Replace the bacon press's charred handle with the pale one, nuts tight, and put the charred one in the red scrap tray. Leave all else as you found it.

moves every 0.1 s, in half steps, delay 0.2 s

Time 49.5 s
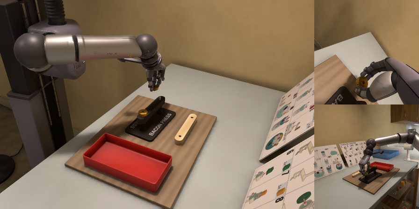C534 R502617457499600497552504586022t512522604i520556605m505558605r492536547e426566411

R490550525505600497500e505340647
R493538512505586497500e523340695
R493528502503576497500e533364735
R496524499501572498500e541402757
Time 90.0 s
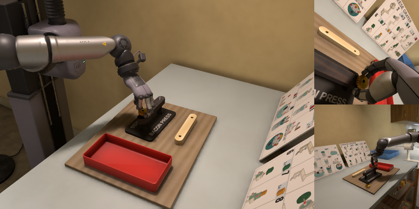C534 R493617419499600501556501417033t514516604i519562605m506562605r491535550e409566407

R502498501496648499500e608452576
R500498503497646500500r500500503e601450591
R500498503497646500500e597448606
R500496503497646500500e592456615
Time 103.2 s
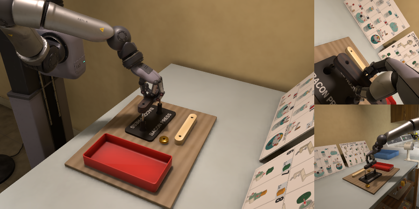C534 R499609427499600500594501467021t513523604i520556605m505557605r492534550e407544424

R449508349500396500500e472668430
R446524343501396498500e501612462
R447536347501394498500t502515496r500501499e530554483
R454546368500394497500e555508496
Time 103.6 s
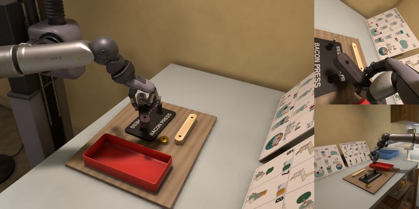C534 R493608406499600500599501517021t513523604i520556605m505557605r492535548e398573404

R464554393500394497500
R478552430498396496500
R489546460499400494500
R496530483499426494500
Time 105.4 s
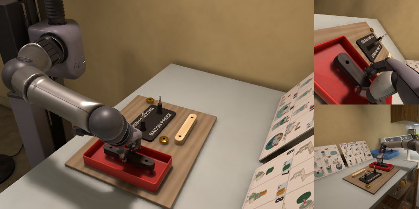C534 R484629382500600500545500589021t513523604i520556605m505556605r492536547e418580403

hold
hold
hold
hold
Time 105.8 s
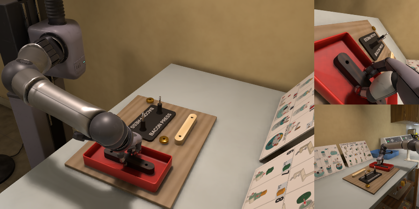C534 R484632382500600500545500589021t513523604i520556605m505556605r492536547e417581403

R499498502500502500500t500508498i499496499m500496499
R499498502498504499500t500499500i500499500m500499500
R499498502498506499500t500499500i500502500m500501500
R500496503499506502500t500498500i500503500m500503500
R500488503t500497500i500504500m500504500
R500476503500504500500t500493500i500507500m500507500r500499502
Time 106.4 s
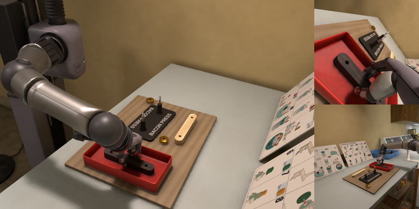C534 R484633382500600500546500589024t513520604i520557605m505557605r492536547e416581403

R500460503500502500500r500499504
R503448505500506500500r500498505
R520444519500528500500r500499505
R543448539500556500500r500499504
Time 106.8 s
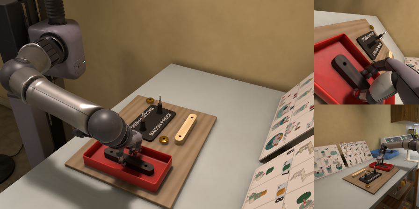C534 R484630382500600500548500587036t513515604i520564605m505564605r492535549e416581403

R573458566498578499500r500500503
R598466589498590499500e473476504
R615478606500594497500
R626486615500596497500
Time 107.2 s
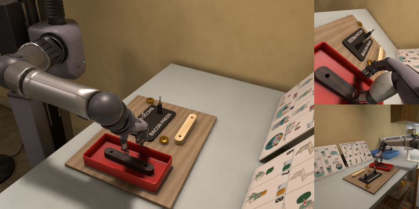C534 R489622386499600499566501575039t513514604i520565605m505565605r492534554e412577403

R632496617501596496500
R630502616501596496500
R618510608501596496500
R604518594500596497500
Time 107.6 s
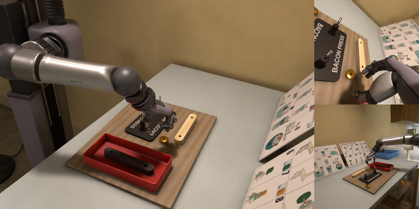C534 R507620402498600499594502534039t513513604i520565605m505565605r492534555e415570406

R578524572500596497500
R553526549500592497500
R530516527498568496500
hold
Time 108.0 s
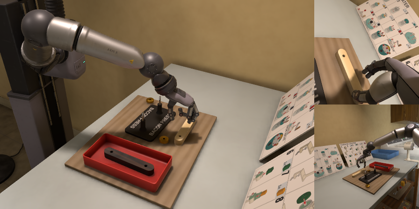C534 R524622417498600500599502484039t513513604i520565605m505565605r492534555e432553423

R505500504500518497500
hold
hold
hold
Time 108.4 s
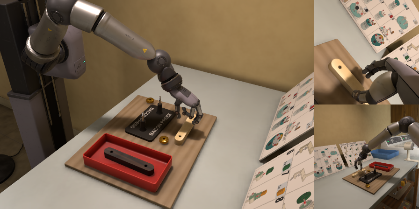C534 R528625420500600499590500457039t513513604i520565605m505565605r492534555e440546437

R499516502500502500500
R500534500
R500546500
R500544500
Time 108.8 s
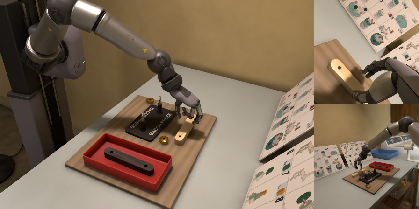C534 R528625420500600500590500456039t513513604i520565605m505565605r492534555e441546438

R500536500
R499524502
R499514502
hold
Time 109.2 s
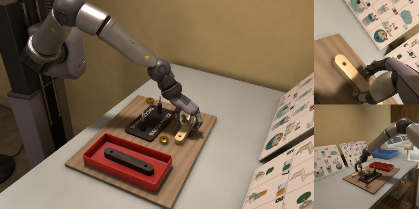C534 R528632420500600500589500455039t513513604i520565605m505565605r492534555e444548439

hold
hold
R500498503
hold
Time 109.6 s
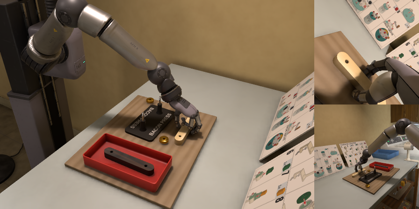C534 R528634420500600500589500455039t513513604i520565605m505565605r492534555e445549440

Rt500504500i500496500m500496500
Rt500512500i500488500m500489500
Rt500505500i500498500m500498500
Rt500501500i500498500m500498500
Rt500499500i500498500m500499500
Rt500507499i500493499m500494499r500500499
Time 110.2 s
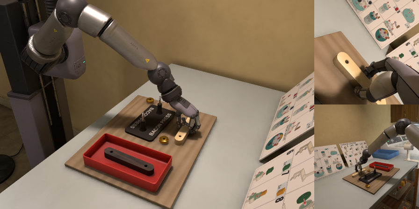C534 R528634420500600500589500455026t513520604i520559605m505559605r492534555e445549440

Rt501514497i499491498m500492497r500500497
Rt501517496i499491498m500492497
R499494502
R499474502i499491498m500492498r500500498e485494490
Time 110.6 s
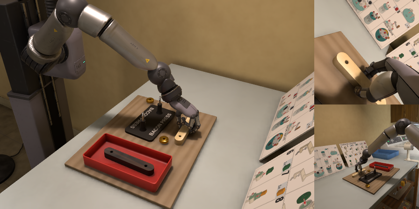C534 R528634420500600500589500455022t513522604i520556605m505556605r492534553e445549440

R497448503t501516495r500500498e473488485
R495426503500502500500r500500498e463480485
R488412508e455472491
R470398514500504500500t502516495r500500498e440458500
